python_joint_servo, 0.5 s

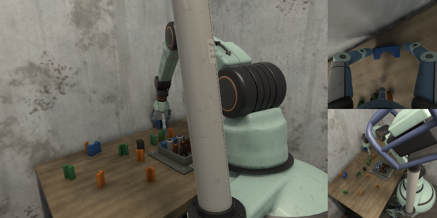R joints 20 51 72 5 31 124, 638 -239 48, 30 -11 -95, -81 -56 -19, 119, tips 0 -33 144, 50 29 146, -96 55 128. Torso joints 275. Base. Camera -265 431 397, 77 -59 -24, -62 -78 -6
arm.servo_j([0.345, 0.891, 1.259, 0.079, 0.538, 2.162])
arm.gripper.move(0.119)
arm.move_thumb(0.000, -0.033, 0.144)
arm.move_index(0.050, 0.029, 0.146)
arm.move_middle(-0.096, 0.055, 0.128)
torso.move(0.275)
base.move(0.000, 0.000, 0.000)

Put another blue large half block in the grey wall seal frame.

arm.servo_j([0.345, 0.902, 1.258, 0.081, 0.528, 2.161])
arm.gripper.move(0.111)
arm.move_thumb(0.000, -0.030, 0.144)
arm.move_index(0.042, 0.024, 0.146)
arm.move_middle(-0.098, 0.056, 0.126)
